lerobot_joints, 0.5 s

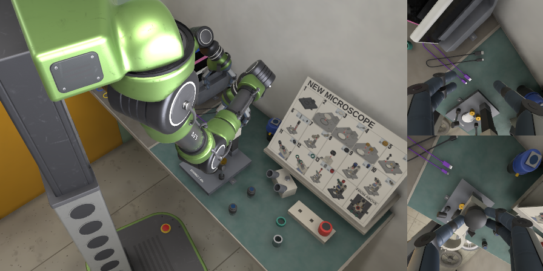R joints -32 19 75 38 -108 73, 447 86 923, 0 0 -100, 83 -56 0, 34, tips 0 -27 145, 12 25 147, -12 25 147. L joints 17 -1 95 32 -69 126, 502 297 895, 0 0 -100, 85 -53 0, 66, tips 0 42 145, 12 -41 147, -12 -41 147. Torso joints 764. Base. Camera -59 -692 1991, 28 56 -78, 89 -45 0
{"right_j1.pos": -32.2, "right_j2.pos": 18.6, "right_j3.pos": 75.2, "right_j4.pos": 38.0, "right_j5.pos": -107.8, "right_j6.pos": 73.5, "right_grip.pos": 27, "right_thumb_x.pos": 0.0, "right_thumb_y.pos": -26.8, "right_thumb_z.pos": 145.4, "right_index_x.pos": 11.5, "right_index_y.pos": 24.6, "right_index_z.pos": 146.9, "right_middle_x.pos": -11.5, "right_middle_y.pos": 24.6, "right_middle_z.pos": 146.6, "left_j1.pos": 17.5, "left_j2.pos": -0.6, "left_j3.pos": 95.0, "left_j4.pos": 31.7, "left_j5.pos": -69.1, "left_j6.pos": 125.8, "left_grip.pos": 52, "left_thumb_x.pos": 0.0, "left_thumb_y.pos": 41.8, "left_thumb_z.pos": 145.4, "left_index_x.pos": 11.5, "left_index_y.pos": -41.2, "left_index_z.pos": 146.5, "left_middle_x.pos": -11.5, "left_middle_y.pos": -40.6, "left_middle_z.pos": 147.0, "t1.pos": 764.4, "forward.pos": 0.0, "left.pos": 0.0, "turn_left.pos": 0.0}

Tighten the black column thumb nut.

{"right_j1.pos": -34.3, "right_j2.pos": 6.3, "right_j3.pos": 91.6, "right_j4.pos": 27.5, "right_j5.pos": -68.6, "right_j6.pos": 134.1, "right_grip.pos": 15, "right_thumb_x.pos": 0.0, "right_thumb_y.pos": -17.5, "right_thumb_z.pos": 143.1, "right_index_x.pos": 11.5, "right_index_y.pos": 18.6, "right_index_z.pos": 144.9, "right_middle_x.pos": -11.5, "right_middle_y.pos": 18.6, "right_middle_z.pos": 144.6, "left_j1.pos": 17.4, "left_j2.pos": -0.6, "left_j3.pos": 95.0, "left_j4.pos": 31.6, "left_j5.pos": -69.1, "left_j6.pos": 125.8, "left_grip.pos": 52, "left_thumb_x.pos": 0.0, "left_thumb_y.pos": 42.0, "left_thumb_z.pos": 145.4, "left_index_x.pos": 11.5, "left_index_y.pos": -41.9, "left_index_z.pos": 146.5, "left_middle_x.pos": -11.5, "left_middle_y.pos": -40.9, "left_middle_z.pos": 147.0, "t1.pos": 764.4, "forward.pos": 0.0, "left.pos": 0.3, "turn_left.pos": 0.0}
